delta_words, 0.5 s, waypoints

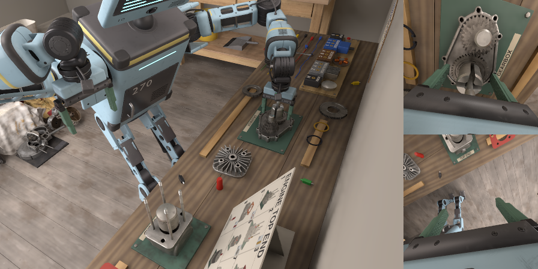R -300 455 594, 0 100 0, -68 0 -73, 110. L 263 737 940, 0 100 1, -86 0 50, 93. Base. Camera 800, -3 67 75, 100 5 0

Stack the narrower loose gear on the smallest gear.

R right 0 L left 8 up 85 away 31 tipaway 0 B500500500
